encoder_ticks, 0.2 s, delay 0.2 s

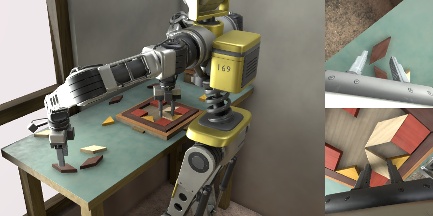R joints 83 22 -122 128 -118 68 -17, 242 -68 47, 0 0 -100, -77 -64 0, 38. L joints 90 79 -121 103 -98 60 -117, 354 419 51, 0 0 -100, 60 -80 0, 54. Torso joints 462. Base. Camera -510 1144 782, 48 -75 -45, -84 -54 1
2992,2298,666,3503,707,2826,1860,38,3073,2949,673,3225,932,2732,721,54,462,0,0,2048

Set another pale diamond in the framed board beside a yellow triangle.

2989,2296,665,3500,705,2825,1859,53,3073,2949,673,3225,932,2732,721,54,462,0,0,2048
